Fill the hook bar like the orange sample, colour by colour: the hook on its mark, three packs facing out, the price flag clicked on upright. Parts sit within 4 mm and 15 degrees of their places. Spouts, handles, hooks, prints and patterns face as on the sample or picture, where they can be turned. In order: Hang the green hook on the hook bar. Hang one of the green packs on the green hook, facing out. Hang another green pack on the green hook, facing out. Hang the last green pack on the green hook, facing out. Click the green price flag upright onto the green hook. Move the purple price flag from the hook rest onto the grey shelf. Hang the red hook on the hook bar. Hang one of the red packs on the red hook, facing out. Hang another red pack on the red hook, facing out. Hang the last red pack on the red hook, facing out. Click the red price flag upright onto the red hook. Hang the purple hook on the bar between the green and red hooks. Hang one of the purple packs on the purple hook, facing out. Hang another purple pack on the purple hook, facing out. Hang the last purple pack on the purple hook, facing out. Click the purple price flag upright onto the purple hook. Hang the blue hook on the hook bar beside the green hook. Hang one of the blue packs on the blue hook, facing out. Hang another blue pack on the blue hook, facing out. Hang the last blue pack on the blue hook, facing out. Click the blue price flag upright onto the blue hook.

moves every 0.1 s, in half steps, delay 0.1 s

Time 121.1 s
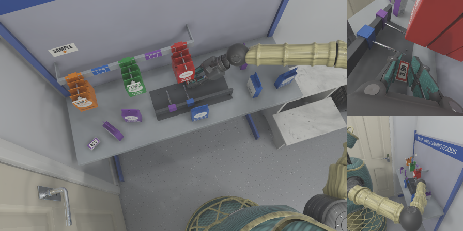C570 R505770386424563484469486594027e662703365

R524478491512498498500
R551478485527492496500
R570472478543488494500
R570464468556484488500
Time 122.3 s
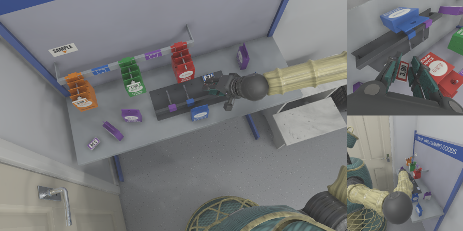C570 R524746367451577541423440520027e667667352

R476476486551484445500e357388493
R475476488547486444500e349390481
R475480492541488441500e345398471
R478480497537490439500e344408461
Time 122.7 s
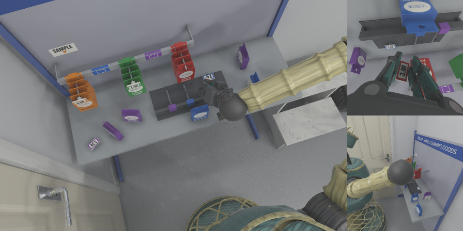C570 R519741364474571565404473491027e638645351

R480482497536490437500e345420453
R478482497532492434500e343430444
R478482499529494429500e342442436
R478480499524496423500e342454432
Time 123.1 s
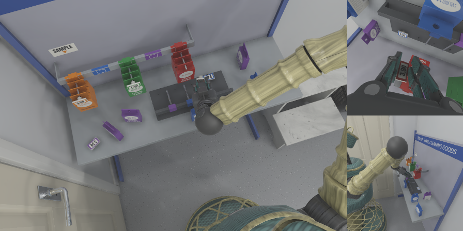C570 R515737363498558582404523482027e606627341

R478478499521498416500e341466428
R478478499517502412500e345482428
R478480499511506411500e353498429
R478480497505510412500e368510438
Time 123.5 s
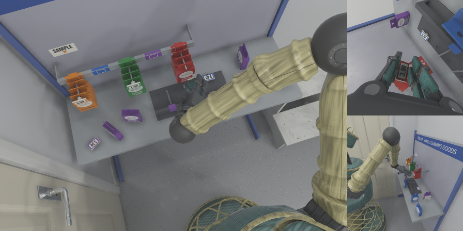C570 R510732364526537589436576487027e573620326

R481480495501514415500
R482484495498514431500
R486488498497510451500
R494492499498506473500
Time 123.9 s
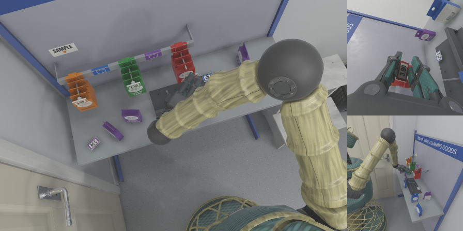C570 R506728363549513586490599491027e549623315

R498496500500502490500
R500500498501500496500
hold
hold
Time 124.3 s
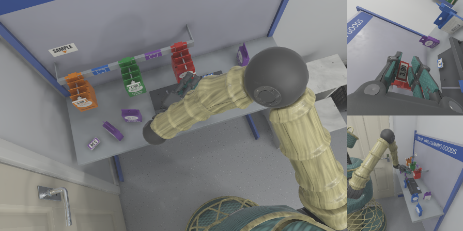C570 R506727363553507585503599490027e544624313

hold
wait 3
R498498502500502500500
R497496506
R497496508500504500500
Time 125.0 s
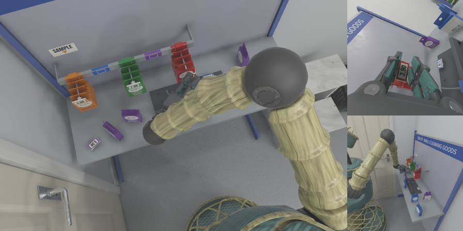C570 R505727363553507585503599490027e544624313

R497496510
R495496509502504500500
R497496510
R497498510
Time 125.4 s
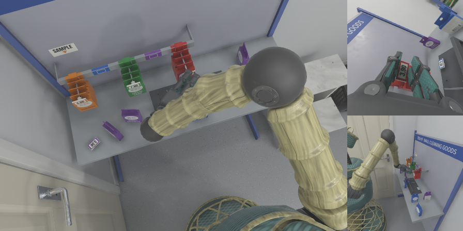C570 R505726365555506583503600490027e543625313

R497498510
R497500510
R496500512
R496500512
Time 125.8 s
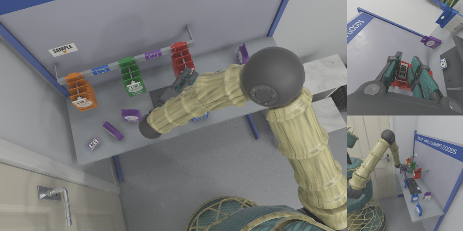C570 R504726367556506583503600491027e543625314

R499500510
R499500508
hold
hold
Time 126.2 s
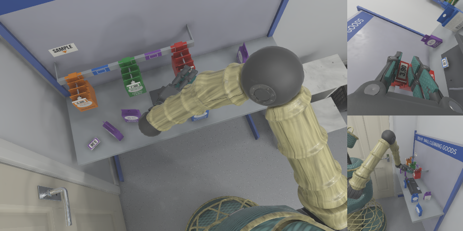C570 R503726369556506583503599490027e543626314

R500500502
R500500498
R501500496
hold
R501498496
hold
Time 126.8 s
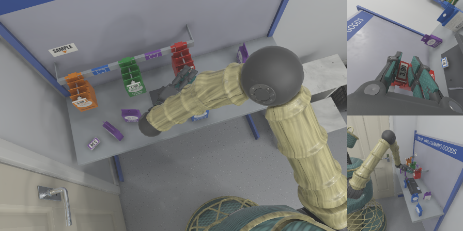C570 R503726369555506583503599490027e543626314

hold
R500500498502502500512
hold
hold
R500498500500500500500
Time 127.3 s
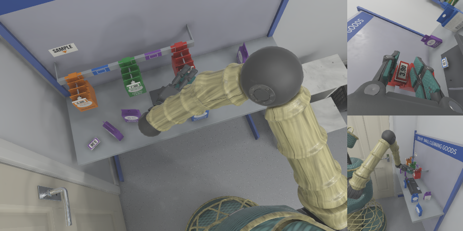C570 R503726369556506583503600491039e543626314

hold
hold
hold
hold
R487500482
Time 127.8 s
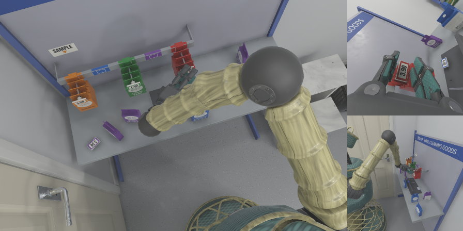C570 R503726369556506583503600491039e543626314

R475498462499500504500
R466502455503502519500
R466512458504504539507
R471526467503510561500
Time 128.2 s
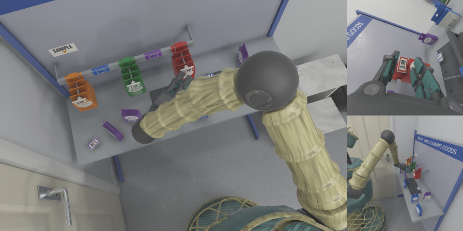C570 R497727361556511582493599492039e541626312

R473534476502518579500
R478536483499524587500
R482538487497530589500
R487538492495538586500
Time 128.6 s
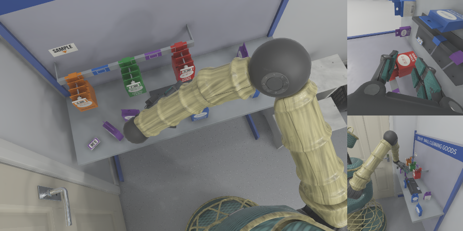C570 R492734356552542575438578499046e548626319

R489538494492544582500
R490538497488550577500
R490538499487556573500
R492536499484562568500
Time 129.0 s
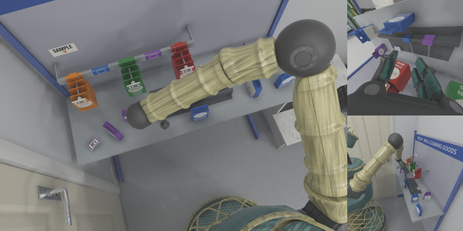C570 R489742355540574555408531525046e562629332

R492536499480564564500
R494536501477568559500
R494534501474572555500
R492534501469572546500
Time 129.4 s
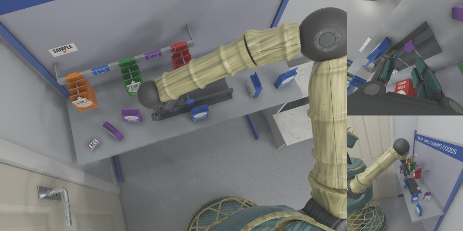C570 R487750354521594527426497567046e578635345

R492532501468568538500
R494526501472554526500
R498518502479538517500
R498508500488520510500
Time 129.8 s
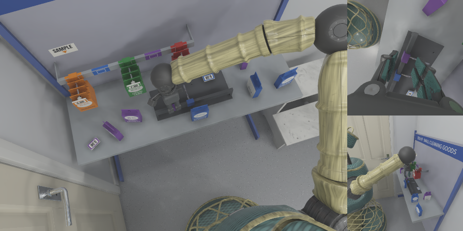C570 R486756354504600501464500593046e591645355

hold
R500500500500500500500
R500500500
hold
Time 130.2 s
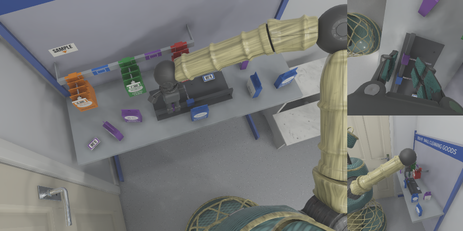C570 R486757354501600498469502595046e594647357

hold
R500516500e492502501
R500534500e487508504
R498542500e487514508
R500538500e489516508
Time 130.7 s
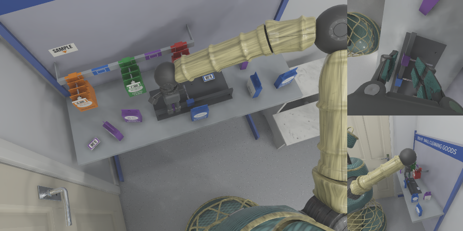C570 R486760354501600498469502595046e593648357

R500526498e493510505
R500512498e498504502
hold
hold
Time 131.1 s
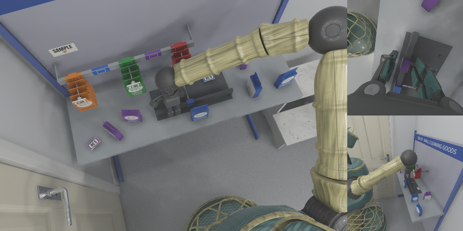C570 R486766354501600498469502595046e591650358

R500498500500500500469
hold
hold
hold
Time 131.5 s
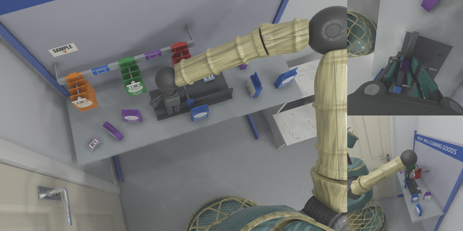C570 R486766355501600498469502595019e591650358

hold
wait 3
R500478498
R500454498
R498434498500502500500
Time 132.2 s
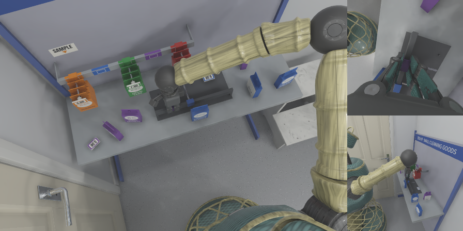C570 R486763355501600498469502595019e592650358

R496424497500508500500
R485410494498530500500
R475398492500552498500e489438452
R467398491501568496500e474430442
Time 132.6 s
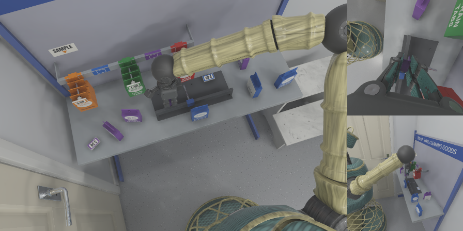C570 R484745354500600497485503599019e595643354

R463406492500580498500e469434439
R465420501500586498500e467440438
R469430507500588498500e465444438
R472438512502590498500
